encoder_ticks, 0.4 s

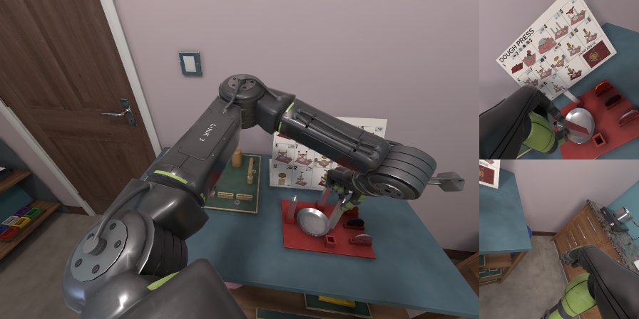R joints 61 69 -34 128 -110 95 -133, 423 -296 251, 0 0 -100, 100 0 0, 96, tips 15 -12 123, 21 106 124, 4 106 125, -13 107 122, -28 104 102. L joints 108 29 -103 111 72 -101 122, 478 133 194, 0 0 -100, -72 -69 0, 4, tips 16 -31 124, 16 -56 126, 7 -45 63, -10 -42 56, -22 -42 51. Torso joints 412. Base. Head 51 38. Camera 77 65 574, 50 61 -62, 77 -63 0
2743,2832,1656,3499,791,3128,536,96,15,-12,123,21,106,124,4,106,125,-13,107,122,-28,104,102,3275,2373,872,3305,2867,900,3440,4,16,-31,124,16,-56,126,7,-45,63,-10,-42,56,-22,-42,51,412,0,0,2048,2626,2481

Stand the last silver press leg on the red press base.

2742,2833,1656,3501,790,3126,537,96,15,-12,123,21,106,124,4,106,125,-13,107,122,-28,104,102,3228,2325,854,3297,2837,912,3496,0,20,-59,113,21,-29,112,7,-45,63,-11,-42,57,-21,-41,52,413,0,0,2048,2626,2481
